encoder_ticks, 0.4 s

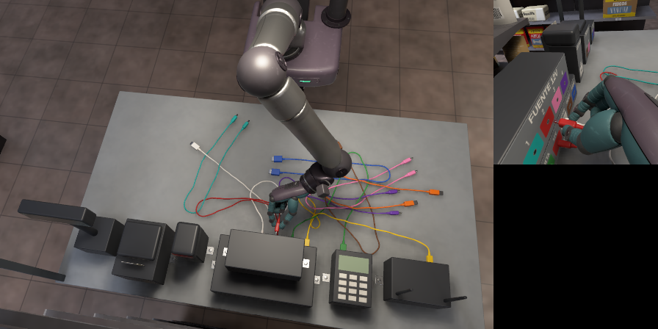R joints 0 62 35 105 76 -82 28, 564 66 915, 69 -9 -72, -6 -100 6, 0, tips 18 36 124, 16 57 125, 7 45 62, -11 44 55, -23 42 51. Torso joints 756. Base. Camera 834 95 1950, -38 -13 -91, -17 98 -7
2047,2756,2450,3245,2909,1114,2370,0,18,36,124,16,57,125,7,45,62,-11,44,55,-23,42,51,756,0,0,2048

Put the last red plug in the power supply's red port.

2060,2746,2450,3250,2891,1143,2339,0,18,50,119,18,42,119,7,45,62,-10,43,56,-22,42,51,756,0,0,2048
